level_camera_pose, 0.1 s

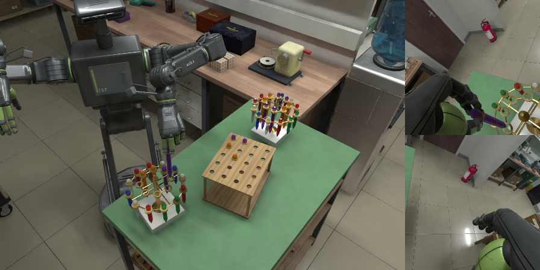R -594 653 776, 0 100 1, 25 1 -97, 96, tips 15 -12 123, 21 106 124, 4 106 125, -13 107 122, -28 104 102. L -110 722 716, 0 100 -1, -23 1 97, 10, tips 14 -35 125, 24 -60 125, 6 -59 125, -10 -42 59, -22 -40 53. Base. Camera 1067, 0 68 73, 100 0 0
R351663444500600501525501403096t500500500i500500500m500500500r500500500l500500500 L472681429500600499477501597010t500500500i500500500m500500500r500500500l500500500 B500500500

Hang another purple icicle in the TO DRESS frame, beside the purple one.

L472681429500600499477501597000t501493498i499504499m500502500r500501501
